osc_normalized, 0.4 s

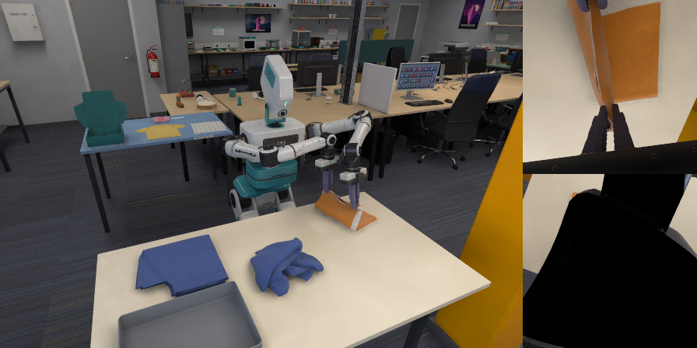R 384 145 871, 14 3 -99, 20 -98 0, 12. L 551 178 871, 23 4 -97, -20 98 0, 10. Base. Camera 1454 -696 1635, -81 36 -46, 40 91 1

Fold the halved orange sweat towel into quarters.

[0.024, -0.069, 0.000, 0.002, -0.001, -0.048, 0.90, 0.031, -0.097, -0.001, -0.002, -0.002, -0.048, 0.92, 0.000, 0.000, 0.065]
